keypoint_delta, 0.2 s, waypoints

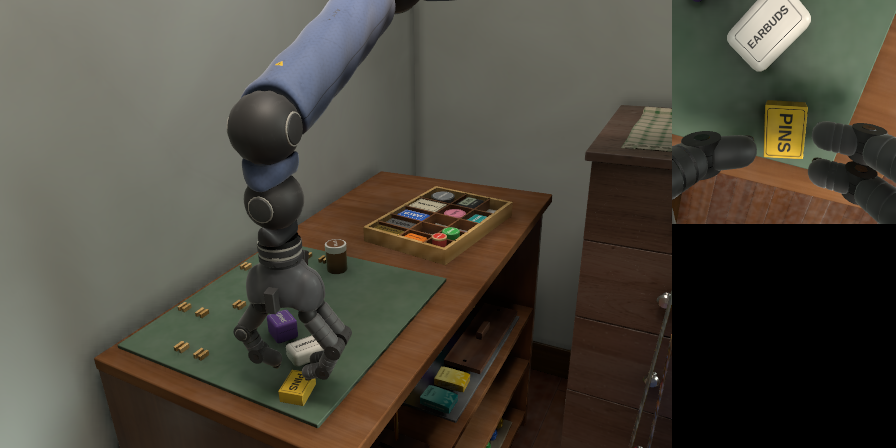R -96 542 722, 1 100 0, 95 -1 -32, 38, tips 0 -32 158, 15 29 160, -15 29 160. Camera 597, -3 40 91, 100 7 0

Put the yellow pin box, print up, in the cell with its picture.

R500507500t500500500i500500500m500500500
